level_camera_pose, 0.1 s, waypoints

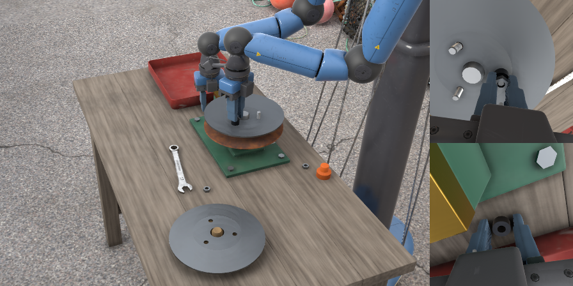R -11 979 1568, 1 100 0, -98 1 -19, 33. L 62 850 1318, 0 100 0, -65 0 -76, 16. Base. Camera 994, 0 58 81, 100 -1 0
R497745642501600500402501481033 L516713580500600500435500424016 B500500500

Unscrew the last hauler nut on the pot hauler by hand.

R497745642501600500402500481033 L516713579500600500459500409027 B500501500
